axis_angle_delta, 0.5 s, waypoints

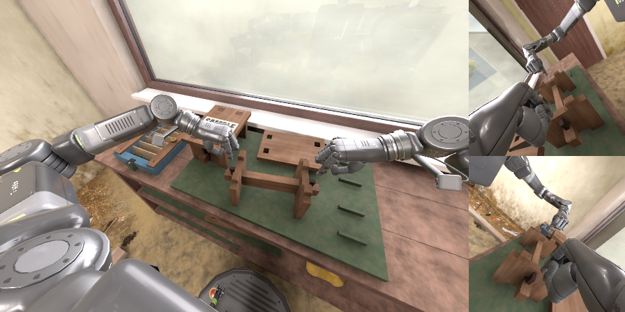R 454 -54 166, -8 38 -92, -19 90 39, 0, tips 21 44 80, 17 48 125, 6 44 74, -10 40 66, -22 39 60. L 403 202 167, 8 -39 -92, -19 90 -39, 0, tips 21 -44 80, 18 -47 124, 6 -44 74, -10 -40 66, -23 -38 60. Base. Camera 124 37 525, 60 32 -73, 43 -90 -5

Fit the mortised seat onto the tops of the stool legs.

right position: 0.0 0.0 -0.1; rotation: 0.03 0.99 0.12 0.1; thumb: 0.1 0.0 0.0; index: 0.0 0.1 0.0; middle: 0.0 0.0 0.0; ring: 0.0 0.0 0.0; little: 0.0 0.0 0.0
left position: 0.0 0.0 -0.1; rotation: 0.16 0.99 -0.06 0.1; gripper: 8.9; thumb: -0.5 5.2 4.4; index: 0.3 -5.5 0.1; middle: -0.2 -5.4 5.1; ring: -0.2 -5.1 5.7; little: -0.4 -3.9 4.8
base: 0.0 0.0 0.0
